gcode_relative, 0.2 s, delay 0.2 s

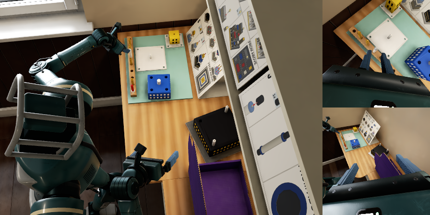R 364 -61 516, 46 69 -56, 89 -32 33, 110. L 242 685 125, 46 32 -83, 58 -82 1, 28. Base. Camera 357 -547 1623, 2 51 -86, 100 -7 -1

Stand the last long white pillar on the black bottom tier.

G4 P0
